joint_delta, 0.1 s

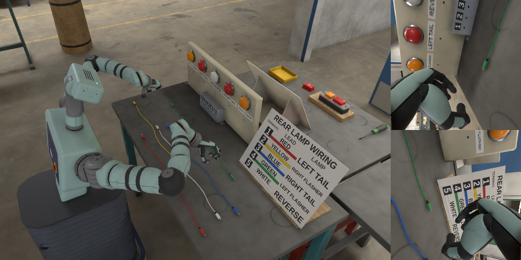R joints 101 80 -78 121 91 -115 90, 541 -317 134, 2 -57 -82, 100 0 3, 14, tips 14 21 91, 15 57 91, 6 37 62. L joints 99 80 -75 120 91 -115 89, 544 318 134, 3 57 -82, -100 0 -3, 14, tips 14 -21 91, 15 -58 92, 5 -36 63. Torso joints 168. Base. Camera 27 -1088 1089, 37 67 -65, 87 -49 -1

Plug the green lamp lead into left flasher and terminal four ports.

R503504500508505495506501t500500500i500500500m500500500 L502506501508503497504501t500500500i500500500m501500500 B546495497
